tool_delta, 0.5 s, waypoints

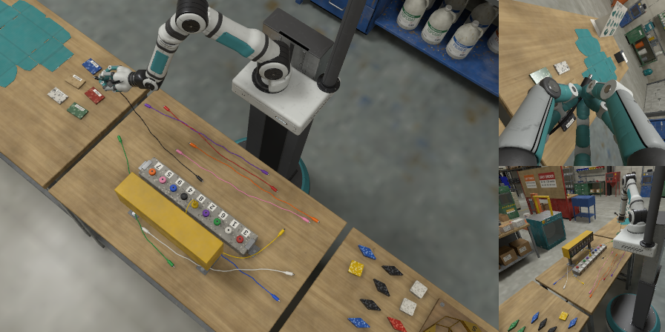R -504 1659 1154, -88 40 25, 30 6 95, 8, tips 0 -12 145, 9 -3 144, 7 9 144, -6 11 144, -11 -6 145. Base. Camera 1965, 5 90 42, 100 -6 0

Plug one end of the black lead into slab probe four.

R585583478491511466492t500503498i496502497m496495497r502494496l505504496 B500500500
